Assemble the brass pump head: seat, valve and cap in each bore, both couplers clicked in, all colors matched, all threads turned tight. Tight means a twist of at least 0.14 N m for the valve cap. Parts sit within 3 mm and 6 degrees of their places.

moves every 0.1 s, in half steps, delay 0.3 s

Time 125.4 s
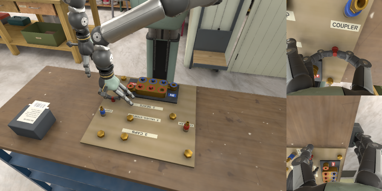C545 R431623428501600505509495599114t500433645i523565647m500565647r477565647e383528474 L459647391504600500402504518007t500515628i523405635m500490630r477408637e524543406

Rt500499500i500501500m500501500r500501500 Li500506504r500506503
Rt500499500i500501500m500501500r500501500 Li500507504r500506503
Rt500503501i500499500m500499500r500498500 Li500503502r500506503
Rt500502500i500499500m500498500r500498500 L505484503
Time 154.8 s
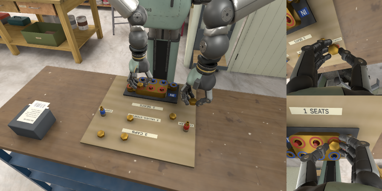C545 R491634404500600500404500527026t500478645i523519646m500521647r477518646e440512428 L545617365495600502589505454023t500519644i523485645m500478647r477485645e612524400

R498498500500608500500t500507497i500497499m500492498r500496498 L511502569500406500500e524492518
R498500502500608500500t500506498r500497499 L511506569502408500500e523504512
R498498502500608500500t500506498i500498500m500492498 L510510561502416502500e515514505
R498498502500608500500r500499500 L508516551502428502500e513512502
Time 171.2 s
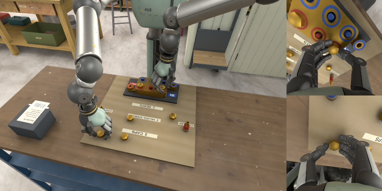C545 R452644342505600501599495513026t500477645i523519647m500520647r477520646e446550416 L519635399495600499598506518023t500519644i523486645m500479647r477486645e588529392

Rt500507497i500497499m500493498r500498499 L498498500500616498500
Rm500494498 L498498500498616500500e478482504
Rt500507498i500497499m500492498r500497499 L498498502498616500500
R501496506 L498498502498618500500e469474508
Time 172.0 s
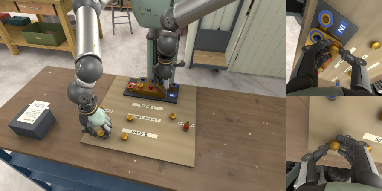C545 R452644342505600501599495513023t500481644i523514645m500521647r477515645e446549416 L518635398500600505502505400023t500519645i523486645m500479647r477486645e580519394

R502426563502418500500 L499498504498618498500
R503444569502408500500 L499500504498614498500e480496502
R504460571502406500500e461450530 L499500504498614500500
R505466568500404500500 L501498504500616500500
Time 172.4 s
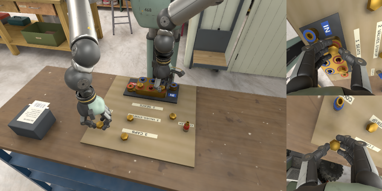C545 R452629349505600501589495545023t500481644i523513645m500521647r477514645e435533421 L518635399504600503425505434023t500519645i523486645m500479647r477486645e573514397

R505472568500404500500e467466529 L501498504498616500500e496500501
R503476571502404500500e471468528 L501498504498616500500
R503480571502404500500 L501498504500614500500
R503482571502402500500e471474530 L500498502498614500500e501494504
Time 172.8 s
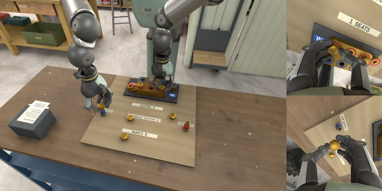C545 R453621364502600504538496593023t500481644i523513645m500521647r477514645e426522429 L518635399506600499401506514023t500519645i523486645m500479647r477486645e571512398

R503486569500404500500e471480528 L500498502498608500500e515510493
R505488568500404500500 L500500502500598500500t500495499m500507498
R505490570502404500500 L500500500500560500500t500498500m500503500
R505492570502404500500e473490528 L500498498t500501500m500499500
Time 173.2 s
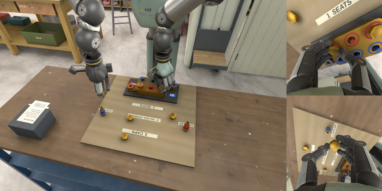C545 R454617379498600505467495594023t500481644i523513645m500521647r477514645e419516436 L518635399503600495446506584023t500519645i523486645m500479647r477486645e572512398

R503494571500402500500e469494530 Li500499500r500499500
R503498569500404500500 L500500500500500500500t500501500i500498500m500499500r500498500
R503500569502404500500m500490497 Lm500499500
R505500570502404500500 Lt500503499i500496500m500497500r500496500
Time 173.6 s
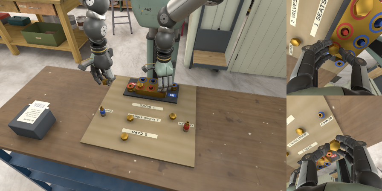C545 R455616394495600502412495548023t500481644i523513645m500521647r477514645e413511443 L518635399501600495479505598025t500521645i523486645m500478647r477486645e573511398

R505502570500404500500e468510526 Lt500505500i500493501m500496500r500493501
R505508568500406500500 Lt500506500i500492501m500497500r500492501
R504514562502414500500 Lt500504500m500499500
R504516552502426500500 Lt500501500m500501500
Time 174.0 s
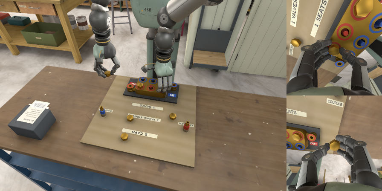C545 R455616408495600498403495477023t500481644i523513645m500521647r477514645e406510451 L518635399501600495479505598029t500522645i523483645m500476647r477484645e573511398

R505522534500452500500
R503526518500476500500 Lr500498501
R502518508 Li500499501
Lr500499500
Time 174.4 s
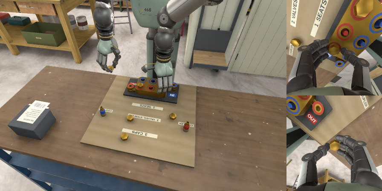C545 R456620420497600496433495426023t500481644i523513645m500521647r477514645e402512454 L518635399501600495479505598034t500526645i523477646m500475647r477477646e573511398

R502498502500500500500 Li500499500
hold
hold
hold
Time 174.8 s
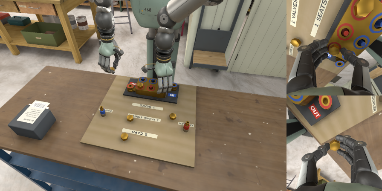C545 R456623421497600496438495422023t500481644i523513645m500521647r477514645e402514453 L518635399501600495479505598033t500526645i523476647m500475647r477476647e573511398

hold
hold
L502498502
R502498500 L504498501
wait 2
R502498502
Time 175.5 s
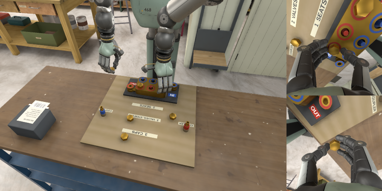C545 R456623421497600496438495422023t500481644i523513645m500521647r477514645e402514453 L518635399501600495479505598033t500526645i523475646m500475647r477476646e573511398

hold
L502494502500482500500
L502484502500452500500
L504480499500424502500
L504486499502404502500
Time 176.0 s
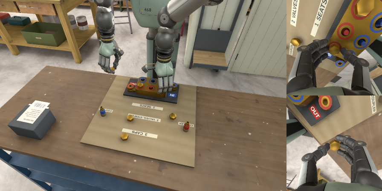C545 R456623421497600496438495422023t500481644i523513645m500521647r477514645e402514453 L519635399501600495478505597033t500526645i523475646m500475647r477476646e573511398

Rt500505499m500489496 L502494502504396501500e512518489
L502498502503392504500
L502498502501392504500
L502498502501390504500e518522490
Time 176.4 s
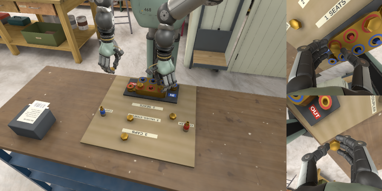C545 R456623421497600496438495422023t500481644i523513645m500521647r477514645e402514453 L519632399503600497426504567033t500526645i523475646m500475647r477476646e576514397

L502500502501392504500
L500500502501392504500
L502498502500390502500e515522491
L502498502500392502500
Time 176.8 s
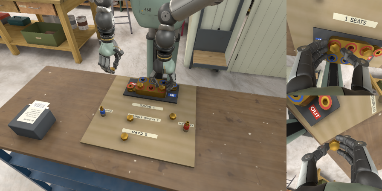C545 R456623421497600496438495422023t500479645i523513645m500520646r477514645e402514453 L519632399501600500400501492033t500526645i523475646m500475647r477476646e581518395

L500498502500394500500e507518493
L500500502502392500500e503514495
L502500502502392500500
L502498502500392500500
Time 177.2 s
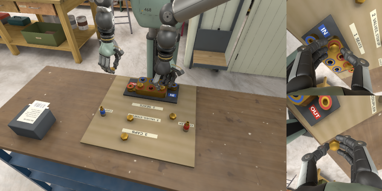C545 R456623421497600496438495422023t500479645i523513645m500520646r477514645e402514453 L519632399500600500437500422033t500526645i523475646m500475647r477476646e584523393

L502498502500390500500e505518493
L500498502500390500500
L502500502500392500500
L500500502500392502500e506516497
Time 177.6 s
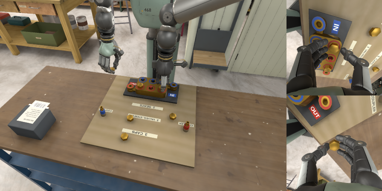C545 R456623421497600496438495422023t500479645i523513645m500520646r477514645e402513453 L519632399500600500514500401033t500526645i523475646m500475647r477476646e585526392

L502506502502398502500
L500516502502412500500
L500520502500438500500t500497500i500503500m500504500r500503500
L502510502498472500500t500495500i500504500m500505500r500504500
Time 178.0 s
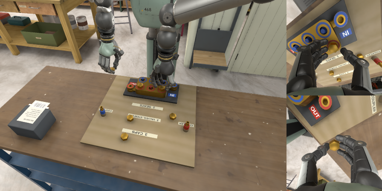C545 R456623421497600496438495422023t500479645i523513645m500520646r477514645e402514453 L519632399500600500581500442033t500526645i523475646m500475647r477476646e586530391

L503500504500492500500i500504500m500505500r500504500
Lt500495500i500504500m500501500r500504500
Lt500496500i500504500m500500499r500504500
L502500502t500499500i500499500m500503499r500499500
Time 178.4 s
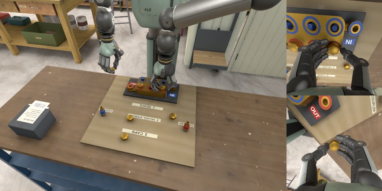C545 R456623421497600496438495422023t500479645i523513645m500520646r477514645e402514453 L519635399500600500597500475029t500523645i523478646m500477647r477478646e586534390

Lt500497499i500500499m500505499r500500499
Lt500494497i500501499m500507498r500501499
L502498502500514500500t500493497i500503499r500503499
L502498502500538500500i500503500m500507499r500503500
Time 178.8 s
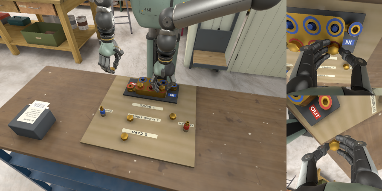C545 R456623421497600496438495422023t500479645i523513645m500520646r477514645e402514453 L519635399500600500597500476025t500520645i523480646m500477647r477480646e586534390

L502498500498564500500m500507498e496486503
L502498500498588500500m500508498
L502498502498604500500i500501500m500509498r500501500
L502498502500610500500t500495499e491478506
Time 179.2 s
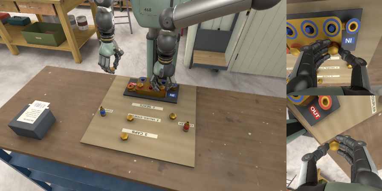C545 R456623421497600496438495422023t500479645i523513645m500520646r477514645e402514453 L519635399500600500587500451023t500518644i523483646m500477647r477483646e586532390

L502498502500610498500r500501500
L502498502498610498500i500501500
L503500504498608500500m500510498r500501500
L503500504498608500500t500494498i500501500e491482506
